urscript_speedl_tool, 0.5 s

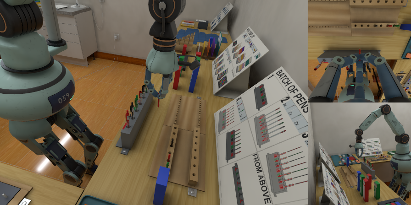R 37 306 428, 1 100 -1, -70 0 -71, 0, tips 0 -7 146, 6 4 146, -9 5 146. Base. Camera 1270, 4 62 78, 100 -6 0

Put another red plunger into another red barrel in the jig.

speedl(in_tool([-0.158, 0.002, -0.050, 0.01, 0.00, 0.00]), a=5)
rq_move(255)
set_thumb([0.000, 0.000, 0.000])
set_index([0.000, 0.000, 0.000])
set_middle([0.000, 0.000, 0.000])
set_base([0.000, 0.000, 0.000])
